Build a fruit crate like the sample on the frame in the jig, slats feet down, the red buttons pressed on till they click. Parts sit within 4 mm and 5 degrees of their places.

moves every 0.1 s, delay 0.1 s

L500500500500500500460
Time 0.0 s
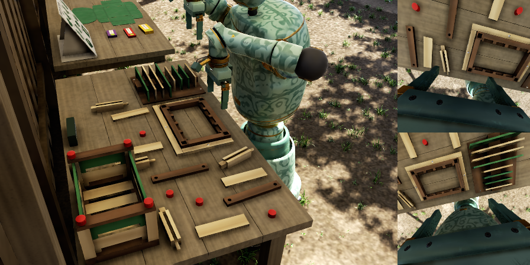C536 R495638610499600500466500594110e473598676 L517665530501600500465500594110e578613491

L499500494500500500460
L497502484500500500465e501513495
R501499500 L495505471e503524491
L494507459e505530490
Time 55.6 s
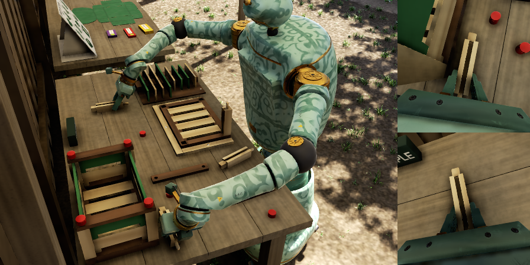C536 R408717601449585485470500595029e480651664 L480715430469588537591517537029e562649436

R500485499 L501491500
R502478497501503498500 L504482507499501500500
R505475494501508494500 L509477518497504499500
R506478490502512491500 L512478526495508498500
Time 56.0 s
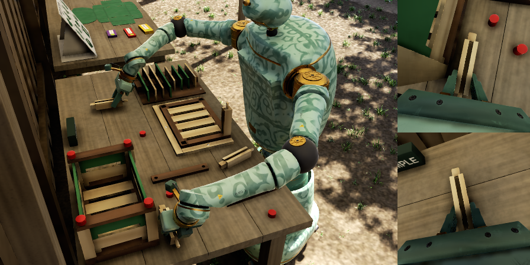C536 R408713601450585485471499596029e479649664 L481713430469588537591516537029e565647436

R507483488502514489500 L513480529492512497500
R508487486502514489500 L512480530490514497500
R508488484501514489500 L511479530490514497500
R508489483500514489500 L509478529490515497500e500484501
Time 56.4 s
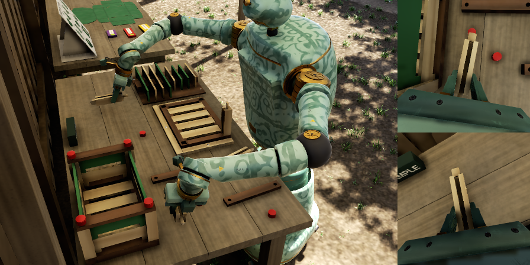C536 R411704595462592497491500600029e475643654 L486703443477593530597517519029e570642434

R509490483500514489500 L506477529489515498500e494481503
R509490482499514489500 L503475529489515499500e492482504
R509490482498514489500 L502472527489515499500e489484505
R509492481498514489500 L500472526489515500500e486485506
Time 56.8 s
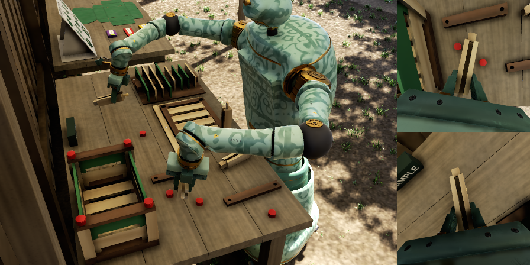C536 R414699588477597503513500599029e471639643 L489693456485597518599516495029e569634435

R509492480497514489500 L496471525489514501500e487482507
R509491480497515489500 L493470523489514501500e484480509
R509491480496515490500 L491468522489515502500e483479511
R509493480495514490500 L489468520489515502500
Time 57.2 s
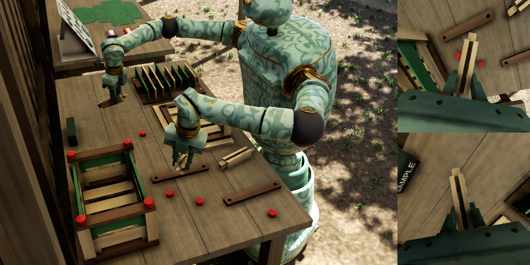C536 R418696579495600503535499594029e469638631 L487680466486599504595514471029e563627438

R509493479495514490500 L487466518490514503500
R509494479495514490500 L485466516490514504500
R508495478494514491500 L483467514490514505500
R507497479494512493500 L481467514490513505500
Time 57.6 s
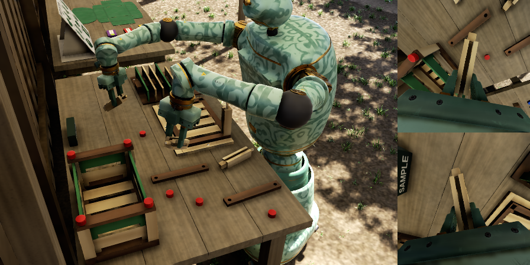C536 R421693570509599495554499584029e469639622 L482666474482598492585512449029e556618444

R507501481496509495500 L480466514491512505500
R505503487498505497500 L482472512494509504500
R502501494499502499500 L486482510497505503500
L491491507499502501500
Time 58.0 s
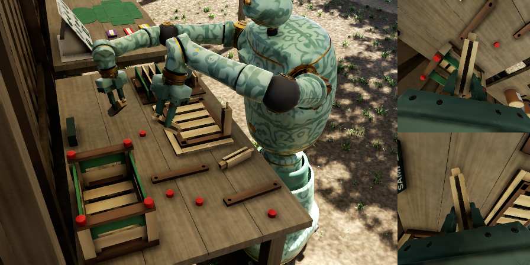C536 R424694562516598487565499576029e469641617 L473653479473595484574510434029e549612450

R501499500
L500499501
L501499500500500501500
hold
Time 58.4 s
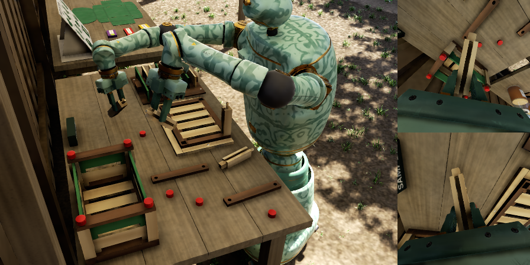C536 R424694562516598486566500575029e469641617 L471651481472595483573510432029e547611453

hold
B499499501
B497494505
B494488510
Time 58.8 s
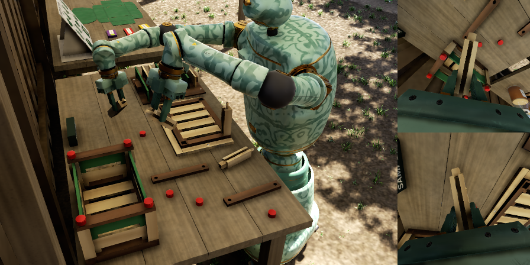C536 R424694562516598486566500575029e469641617 L471651481471594483573510432029e547611452

B490481515
B487475520
B485469525
B482465530
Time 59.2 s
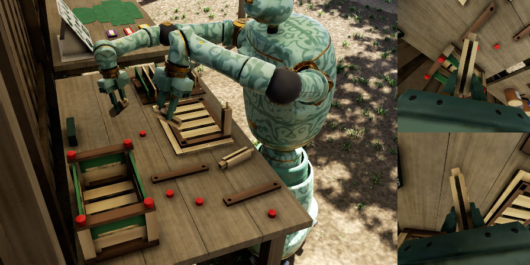C536 R426694563517598487562499578029e469641620 L476651485472594482576510435029e554611459

B480460533
B478456536
B477453538
R500500501 B475450541
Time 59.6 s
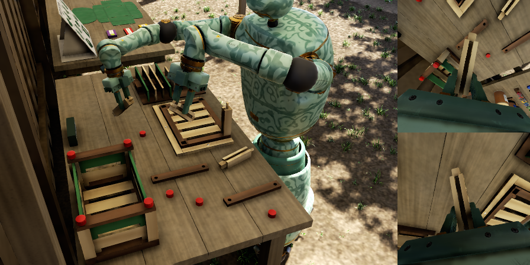C536 R430694566518598489554500584029e467641627 L488651493474594480582510443029e567611475

B474447543
B474447543
B474447543
B475447543
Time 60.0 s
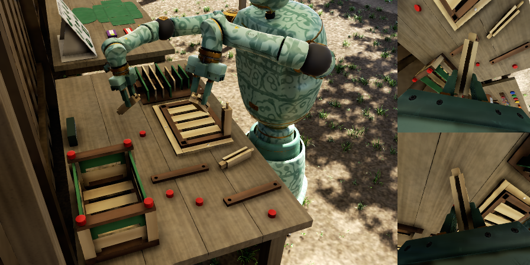C536 R434694570519598491545500589029e464641636 L500651503476594477587510452029e583611497

B476449541
B476452540
B477455537
B479459534
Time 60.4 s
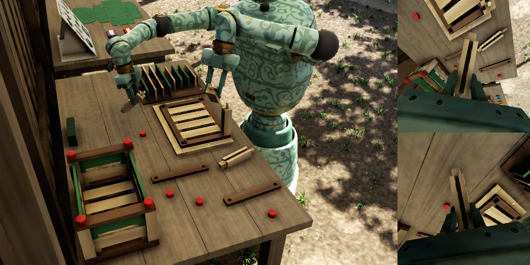C536 R438694575520598494532500595029e459641643 L513651519480594474593510465029e595611521

B482463530
B484467526
B487474522
B489480517
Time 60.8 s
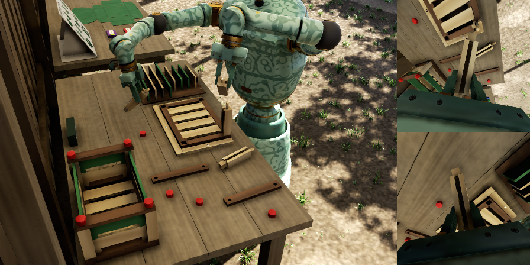C536 R441694579521598496522500597029e455641649 L520651530483594472596510474029e602611540

B492486512
B496492506
hold
hold
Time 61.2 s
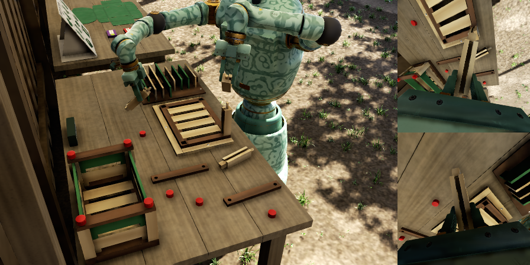C536 R442694581521598496519500598029e454641651 L523651535484594471597510478029e604611548

hold
hold
hold
hold
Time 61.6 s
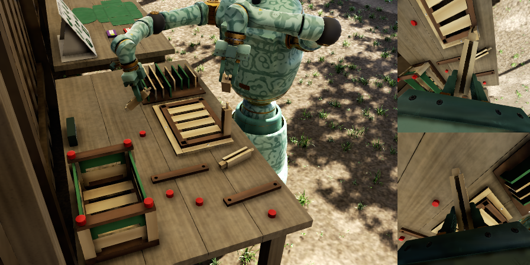C536 R442694580521598496519500598029e453641651 L523651535484594471597510478029e604611548

hold
L494498507499501500500
L487498515498502500500
L479501523495506501500
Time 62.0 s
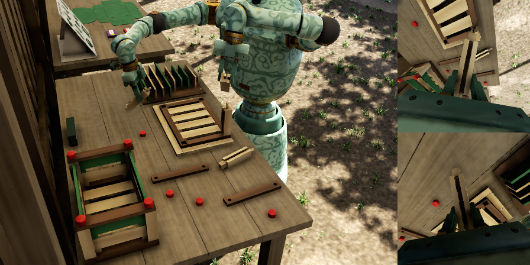C536 R442694580521598496519500598029e453641651 L521651536483594471597510477029e603611548

L474506527492510502500
L471509529490513502500
L471510529489514503500
L471511529489514504500
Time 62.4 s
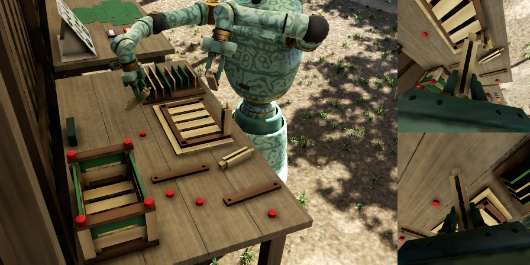C536 R442694580521598496519500598029e453641651 L510654548476589462592508461029e594610550

L471511529489514504500
L470512529489515505500
L470512530490515506500
L471512530490514507500
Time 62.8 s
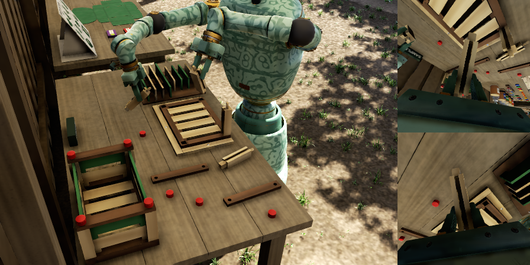C536 R442694580521598496519500598029e453641651 L497659560461580455581506441029e584613551

L471513530490514507500
L470514530490514507500
L471514530491514508500
L471514530492515509500
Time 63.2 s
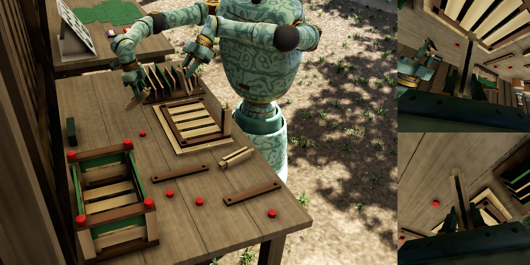C536 R442694580521598496519500598029e453641651 L484665574444569454566504425029e573619554

L471515530492515509500
L472516530492514510500
L473518529493514510500
L475521528495513509500
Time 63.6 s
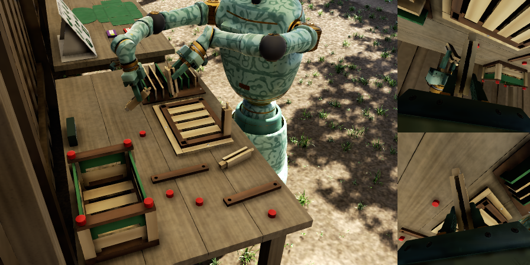C536 R442694580521598496519500598029e453641651 L472672587426555461548503412029e564629557

L478523525496511508500
L485522516497507505500
L493519507498503503500
L498514502
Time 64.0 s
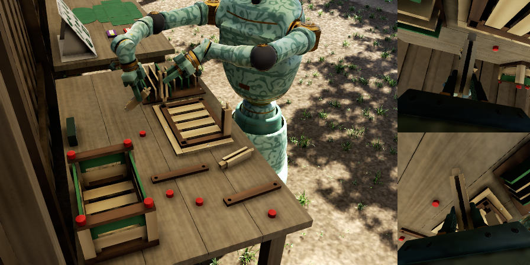C536 R442694581521598496519500598029e453641651 L463681596416545469535502406029e558639560

L500509500
L501504500
hold
hold
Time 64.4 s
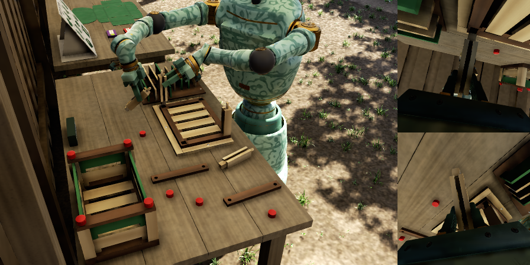C536 R442694580521598496519500598029e453641651 L463685596416545470535502406029e557643561

hold
hold
hold
L500499499
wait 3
L500501501500502500500
L500503500500504499500
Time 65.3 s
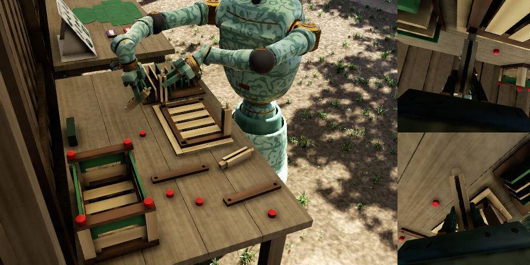C536 R442694580521598496519500598029e453641651 L463685596416545470535502406029e557643561

L500504500
L500505500
L501506501
L501506501
